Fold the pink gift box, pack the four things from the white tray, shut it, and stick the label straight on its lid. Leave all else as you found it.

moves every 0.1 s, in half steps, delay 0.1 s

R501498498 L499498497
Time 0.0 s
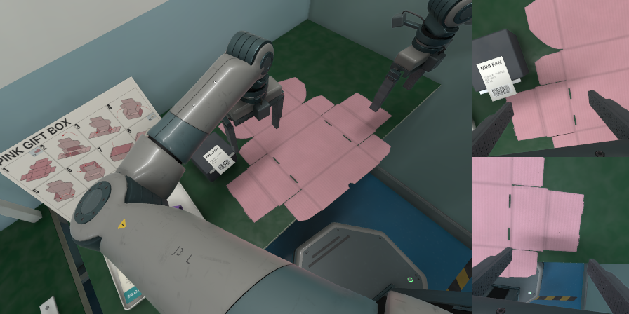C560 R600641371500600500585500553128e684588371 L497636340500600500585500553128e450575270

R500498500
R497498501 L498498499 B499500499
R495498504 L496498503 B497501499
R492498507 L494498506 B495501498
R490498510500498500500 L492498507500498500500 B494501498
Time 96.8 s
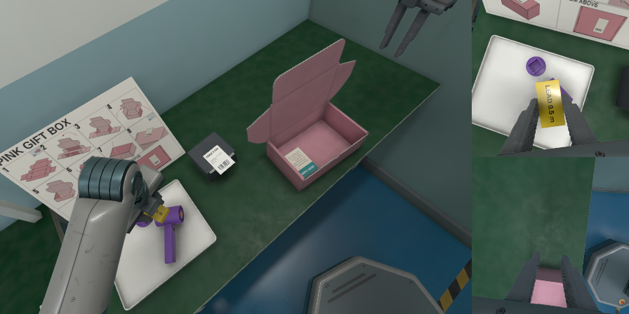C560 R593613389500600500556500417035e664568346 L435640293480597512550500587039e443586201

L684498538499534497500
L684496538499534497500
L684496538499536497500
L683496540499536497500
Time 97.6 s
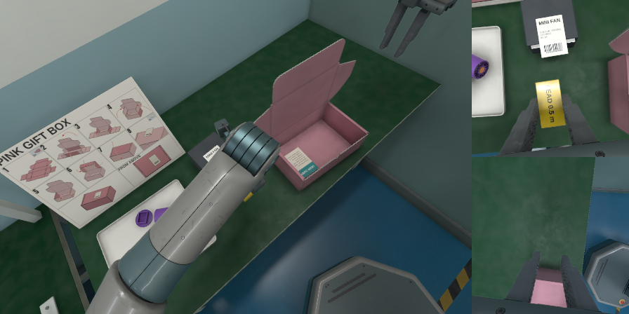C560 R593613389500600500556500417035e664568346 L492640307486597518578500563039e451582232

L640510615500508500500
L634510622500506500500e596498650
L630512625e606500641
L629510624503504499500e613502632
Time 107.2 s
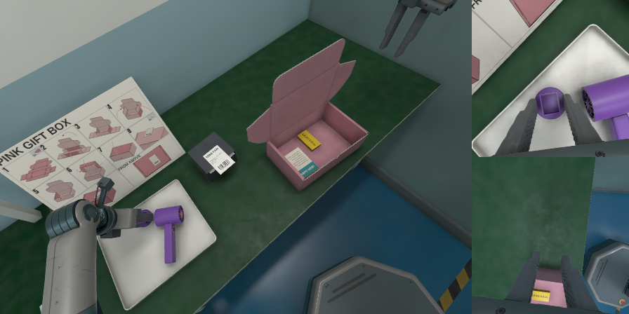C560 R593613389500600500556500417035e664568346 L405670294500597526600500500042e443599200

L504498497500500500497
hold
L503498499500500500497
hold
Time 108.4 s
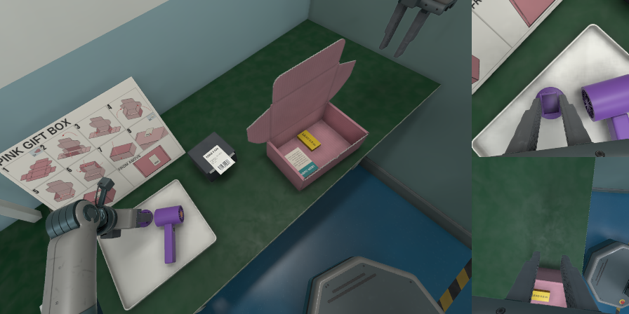C560 R593613389500600500556500417035e664568346 L405670294500597526600500500030e443599200

L503470499500500500497
L503444499
L503426499
L503436499
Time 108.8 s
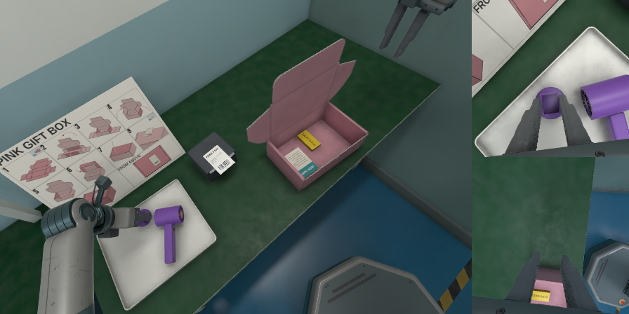C560 R593613389500600500556500417035e664568346 L405666294500597526600500500030e442598199

L503460499
hold
hold
hold
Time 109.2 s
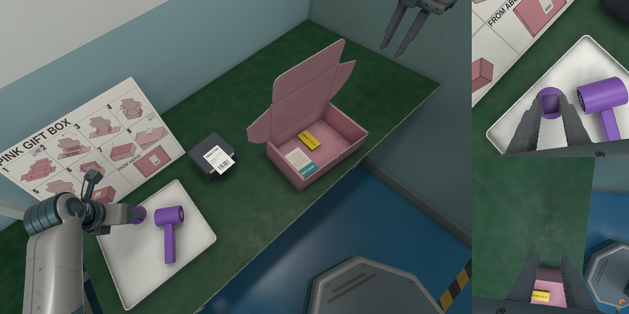C560 R593613389500600500556500417035e664568346 L405659294500597526600500500030e442595199

hold
L503462504
L507428508502498501500
L535396515502492501500e501460510
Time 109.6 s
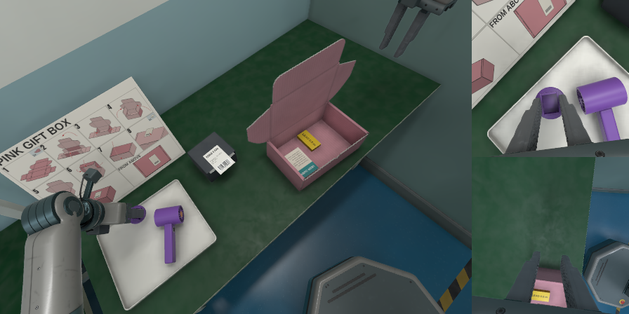C560 R593613389500600500556500417035e664568346 L405655294500597526600500500030e442594200

L570390517500486500500e501456503
L612414520500478500500
L647450518498474499500
L668478518500472500500
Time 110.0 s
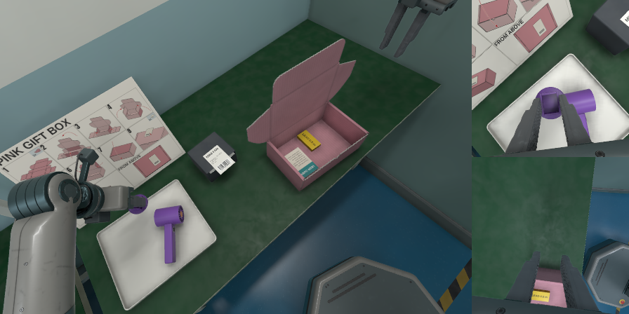C560 R593613389500600500556500417035e664568346 L419640298497597526599500511030e442588198

L678490516500472500500
L679494517500470500500e503494529
L682496516499470497500e506488549
L682496516499470497500e508484561
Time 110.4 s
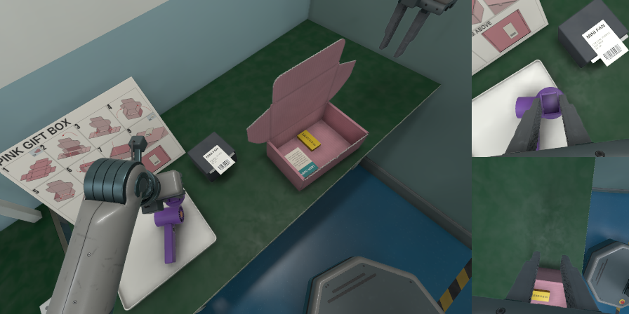C560 R593613389500600500556500417035e664568346 L447639301492596525596501527030e442587200

L682496516499472497500
L682496516499472497500
L681496518499472497500
L679498526501472498500
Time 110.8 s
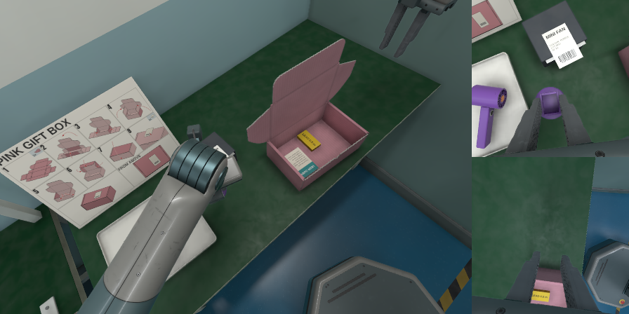C560 R593613389500600500556500417035e664568346 L476639304488597523591501543030e445585214

L676500540500474500500e549484649
L664504566500482500500e565484662
L651506591e577488664
L639508609499494497500e591496663
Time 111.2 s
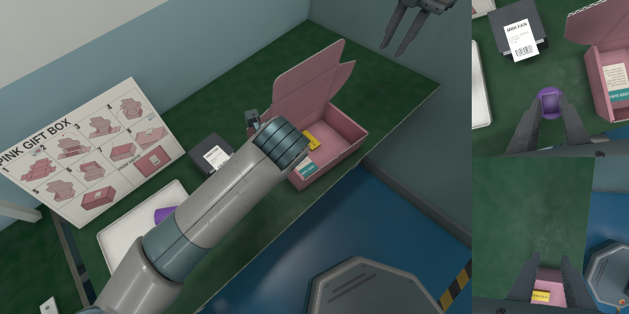C560 R593613389500600500556500417035e664568346 L503639314485596522585501553030e454582238

L634508618e601498654
L632508621501498498500
L631508623503498499500
L631508623
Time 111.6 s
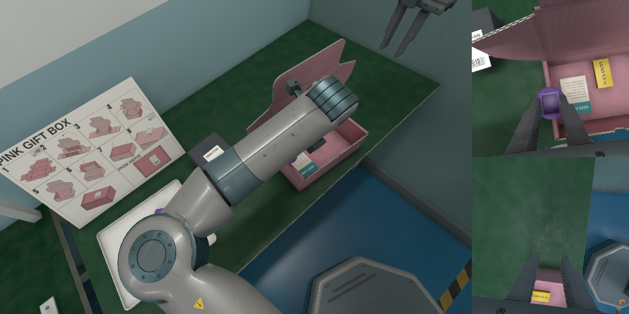C560 R593614389500600500556500417035e664568346 L524641333486597520584501554030e470582263

L630510625503498499500
L630510625e642504608
L626508620503498499500
L609506605
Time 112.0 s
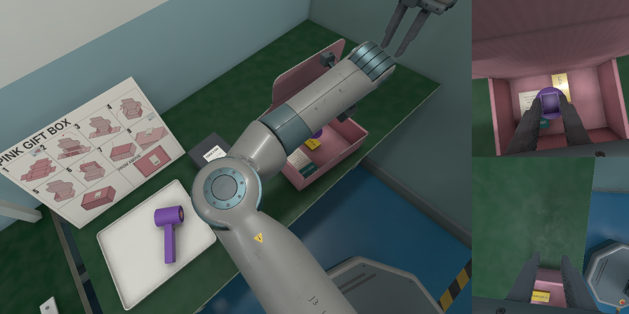C560 R593613390500600500556500417035e664568346 L545643354486597520583501555030e493582282

L585504582
L550502550
hold
L505498507
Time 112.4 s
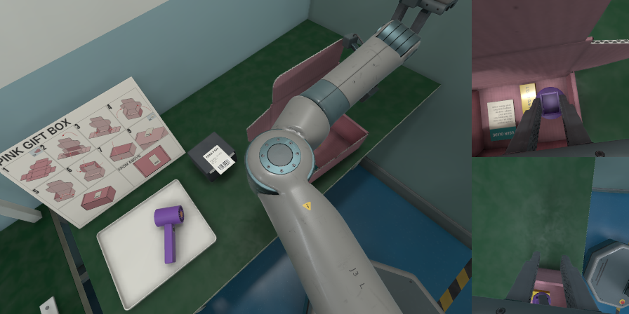C560 R594614390499600500556500417035e664568346 L556644364485597520583501556030e506583289

L499498502502500501500
hold
hold
L499496497
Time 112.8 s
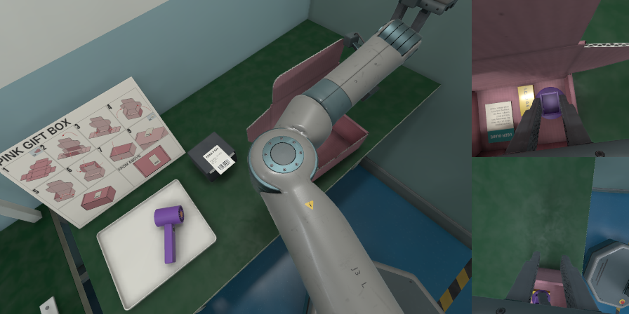C560 R593613389500600500556500417035e664568346 L556644365485597521583501556030e507583289

L496508500
L490528506501500498500
L485556510
L484582512e497548501
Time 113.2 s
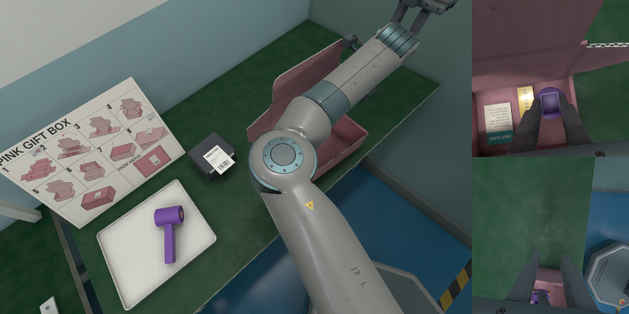C560 R594613389500600500556500417035e664568346 L555648366485597521583500556030e507585289

L487602507
L494610503
L496598500
L499570497
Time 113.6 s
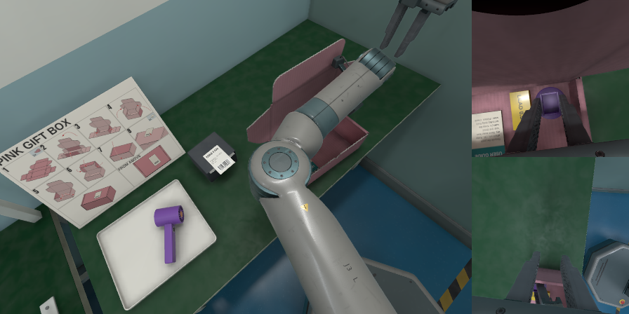C560 R593614390500600500556500417035e664568346 L554663367485597521583500556030e507592289

L499540497502500501507
hold
hold
hold
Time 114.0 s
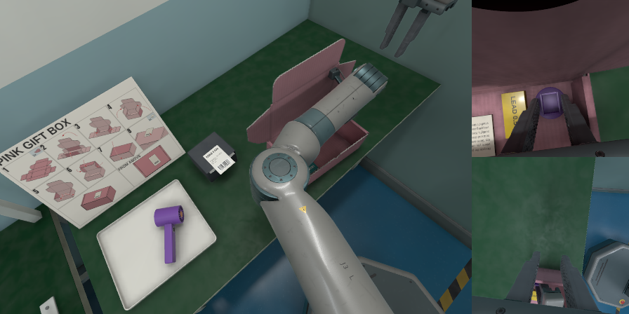C560 R593613389500600500556500417035e664568346 L554670367485596522583500556037e507598289

hold
hold
hold
L499498497
L496498495
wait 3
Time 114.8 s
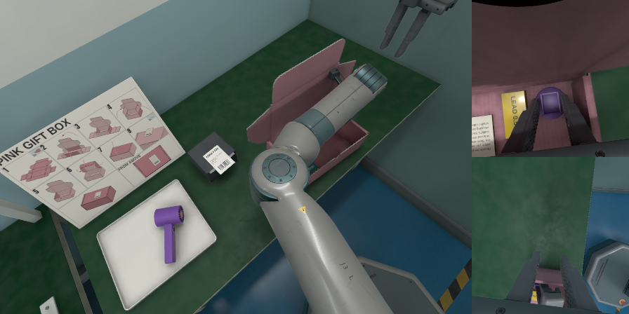C560 R593614390500600500556500417035e664568346 L553670367485596522583500556037e507598289

hold
L503464490
Re493500501 L509426484e496458500
Re493498501 L513378475e494430499
L512352465e491416495
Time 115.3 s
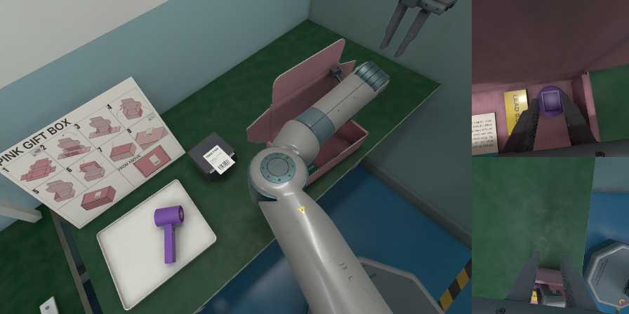C560 R593614390500600500556500417035e664568346 L554666366485596522583500556037e506596289

L486358442e463422480
L452380420498502499500e427434458
L410424397e388458433
L384460383496502498500
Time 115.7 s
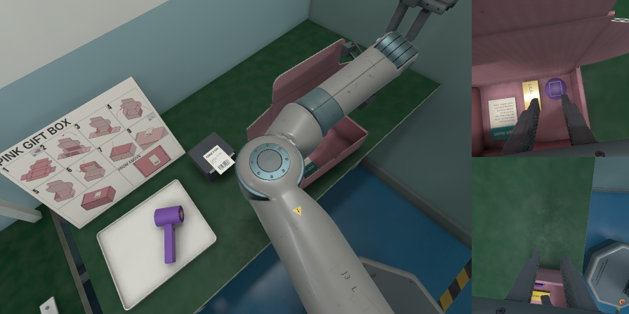C560 R594613390499600500556500417035e664567346 L553644359485596522583500556037e500583286

L368486374
L364496372496502500500
L362500373
L362502373496504500500e376508367
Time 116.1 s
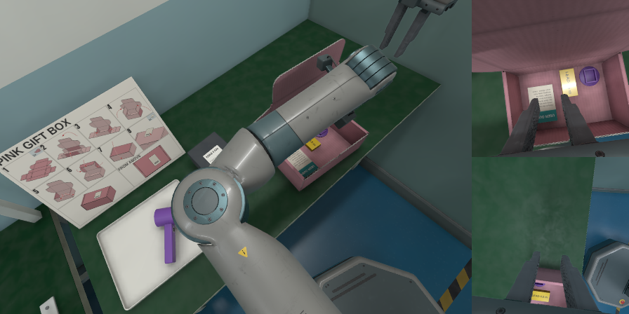C560 R593613389500600500556500417035e664568346 L531639338486597522584500555037e473581266

L360502372e385510359
L360502372496504500511e392510346
L357502377494504499500e406510342
L355502385492508498500
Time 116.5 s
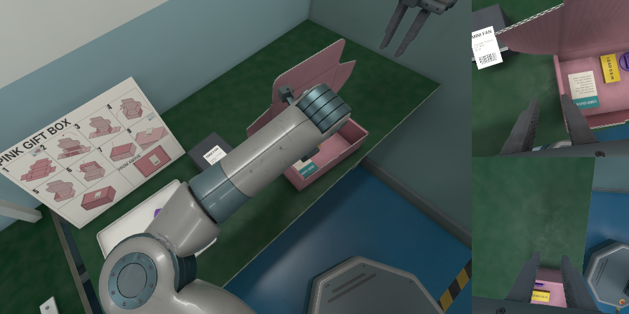C560 R593613389500600500556500417035e664568346 L509639318487597521585500553048e455582241

L348502398490514497500
L342500410487522495500
L335502418485526494500
L334502424484528496500
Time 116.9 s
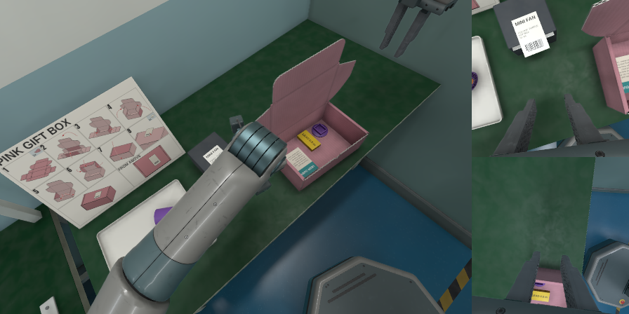C560 R593613389500600500556500417035e664568346 L484639301491598517589501545048e445585216

L333500426484528496500e480508394
L333498426484528496500e488502414
L333498426484528496500
L336504425484528496500
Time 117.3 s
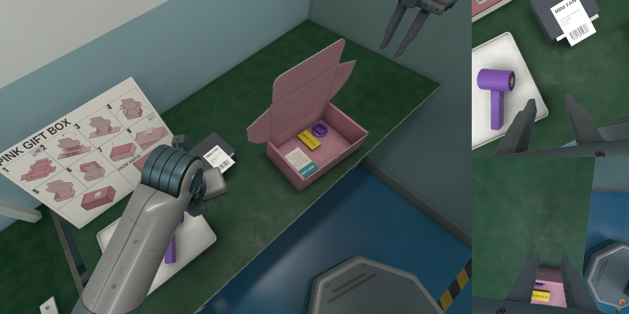C560 R593613389500600500556500417035e664568346 L457640290496600509595501530048e443586199

L350530433487528495500
L370558441488524496500
L413580460491516500500
L455584478495508502500
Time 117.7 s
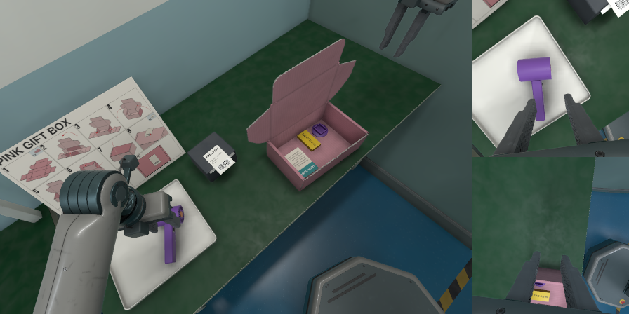C560 R593613389500600500556500417035e664568346 L433645279501600502599499516048e442589193

L486560492
L498532499
hold
hold
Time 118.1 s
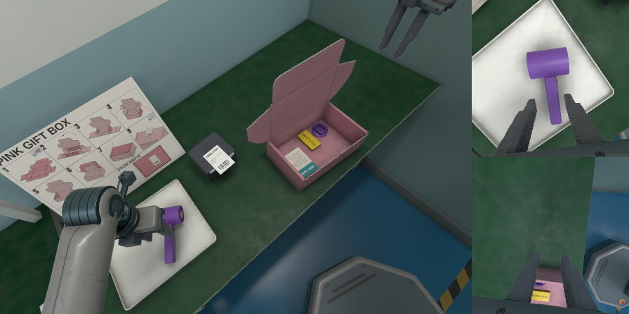C560 R593613389500600500556500417035e664568346 L429655277501600500599499514048e442592193

hold
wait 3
L506496501
hold
hold
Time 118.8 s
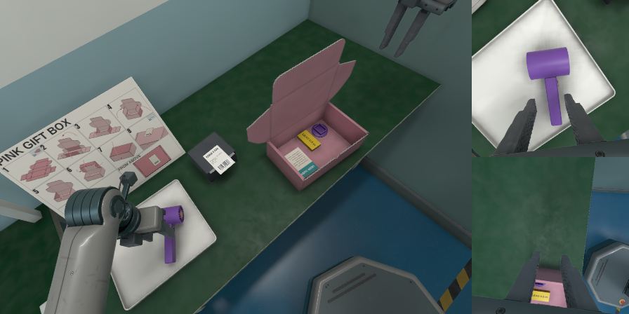C560 R593613389500600500556500417035e664568346 L429655277500600500599500514048e442592193

hold
hold
L506522501e499502506
L508546502e500506509
L508566502e501516512
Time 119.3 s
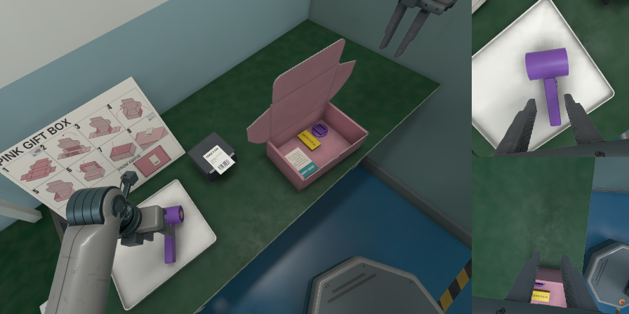C560 R593613389500600500556500417035e664568346 L430656278500600500599500514048e442592193

L506570501
L504556500
L504536497
hold
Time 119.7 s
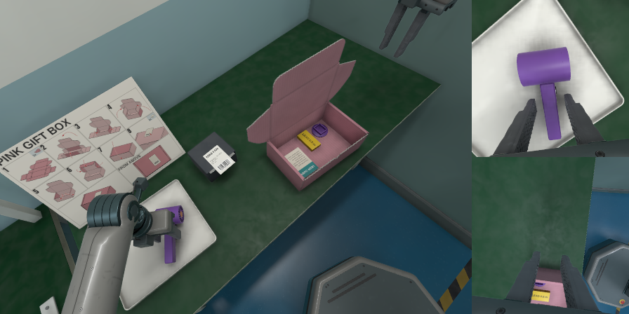C560 R593613389500600500556500417035e664568346 L430667278500600500599500514048e442595193

hold
hold
L502498501500498500493
hold
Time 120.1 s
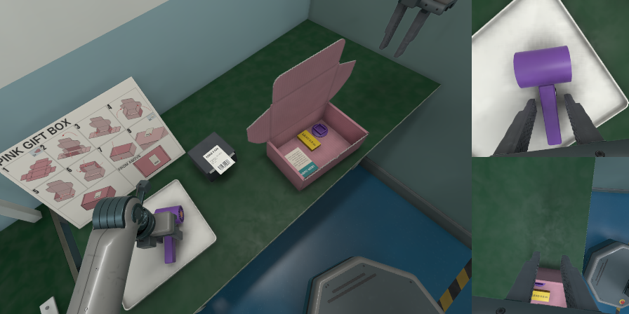C560 R593613389500600500556500417035e664568346 L431669278500600500599500514046e442595193

L503498499500500500493
hold
L503496499500500500493
hold
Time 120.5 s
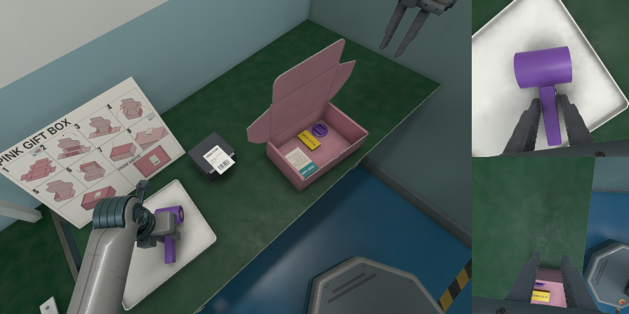C560 R593613389500600500556500417035e664568346 L431669278500600500599500514027e442596193

L503496499500500500493
hold
L501496498500500500493
hold
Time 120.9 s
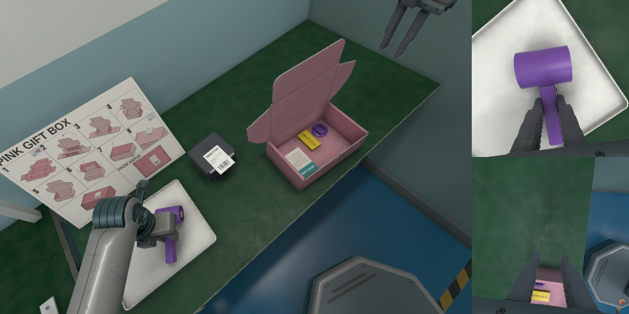C560 R593613389500600500556500417035e664568346 L431669278500600500599500514024e442595193

hold
L503486499500500500504
L503470499
L503444499
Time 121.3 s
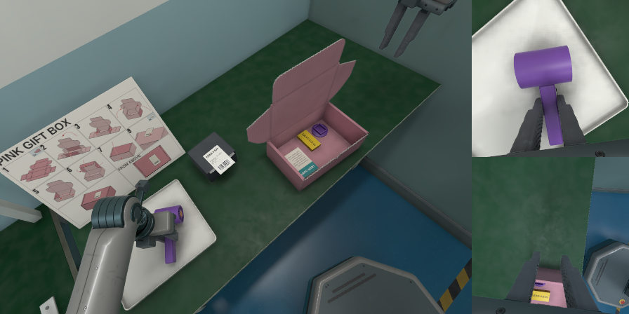C560 R593613389500600500556500417035e664568346 L430667278501600500599499515023e442595193

L503424499
L503436499
L503460499
hold
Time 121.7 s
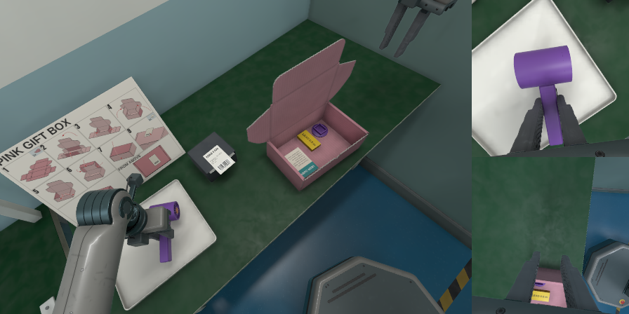C560 R593613389500600500556500417035e664568346 L430658278501600500599499515023e442592193

hold
hold
hold
L503462499502502501500
L506430501502506501500
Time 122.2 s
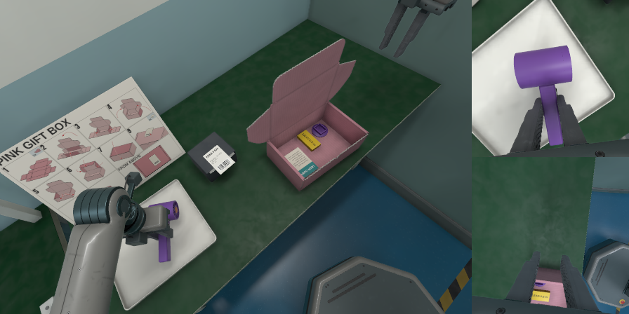C560 R593613389500600500556500417035e664568346 L430658278501600500599499515023e442592193

L525396509502514501500e501466519
L554386518499526502500e503462533
L595408535499544502500e504468548
L629444547499558502500e506474560
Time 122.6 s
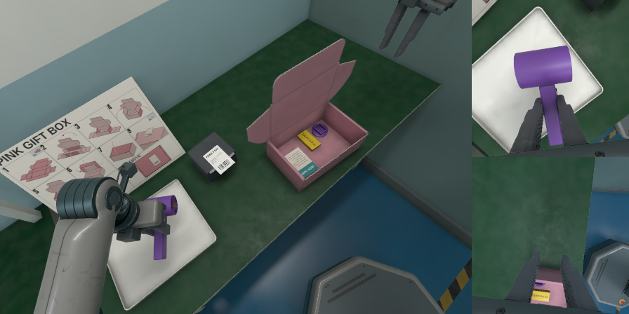C560 R593613389500600500556500417035e664567346 L433645279500600501600500508023e442588195

L651476557500566500500
L659488559500568500500
L664492559499568497500
L664494559499570497500
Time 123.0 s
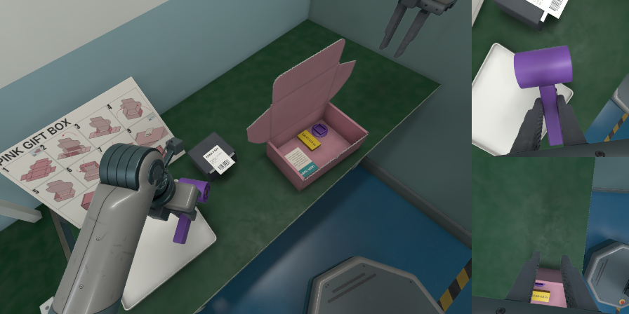C560 R593613389500600500556500417035e664568346 L458638289499600500595501470023e444585208

L664494559499570497500e527492610
L663496561501568498500e535488617
L661496564501562498500
L657498571501554498500
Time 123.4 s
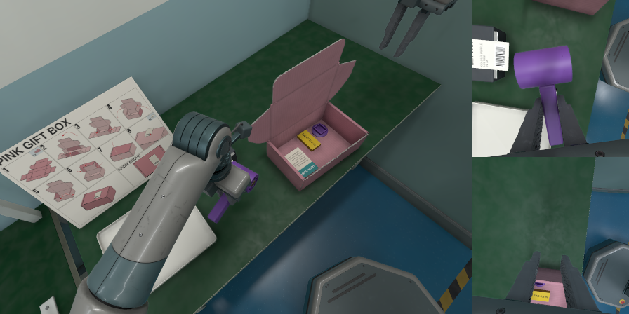C560 R593613389500600500556500417035e664568346 L484637299500600500577500436023e448583226

L652502580501538498500
L648506589501524498500
L643510593e586500640
L641512597502508501500e592498632
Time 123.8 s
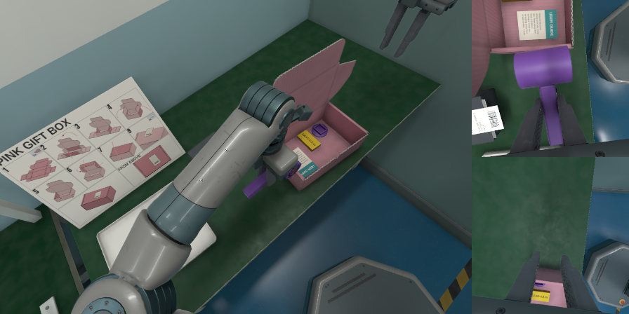C560 R593613389500600500556500417035e664568346 L508638313500600499561499421023e459583249

L640512598502506501500e603496629
L639512600503506499500
L639510600503506499500
L635510596
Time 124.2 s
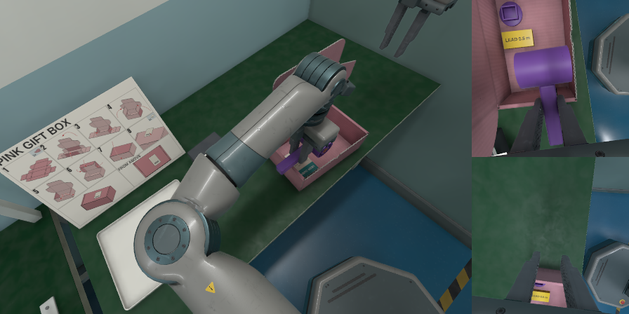C560 R593613389500600500556500417035e664568346 L528640327500600499559499419023e472582265

L617508582503504499500
L592506566503504499500
L556504539
L526500519
